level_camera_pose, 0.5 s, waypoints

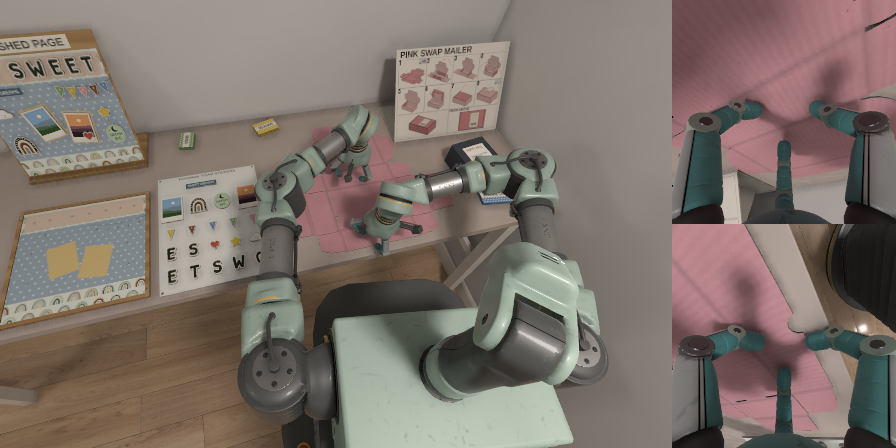R 161 818 469, -4 99 16, -69 9 -71, 48, tips 0 -31 133, 29 17 132, -27 16 132. L 106 802 692, 4 98 22, -96 10 -26, 60, tips 0 40 145, 31 -19 144, -32 -18 145. Base. Camera 822, 6 85 52, 100 -7 0
R540704367496599516431509429048t500500500i500500500m500500500 L527700423504598522404510474060t500500500i500500500m500500500 B500500500

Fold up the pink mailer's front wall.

R540703369496599517430509429035i496498501 L527704423506597522404511474072t500505501i507498502m494497501
